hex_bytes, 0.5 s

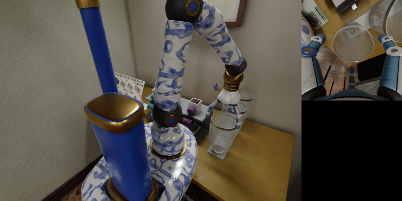R 317 465 572, 0 100 0, 98 0 -21, 136, tips 0 -76 147, 66 38 147, -66 38 147. Base. Camera 716, -4 52 85, 100 8 0

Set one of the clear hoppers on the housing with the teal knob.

82082898080080080025480085580179B7CA7FD8677C1803800800800
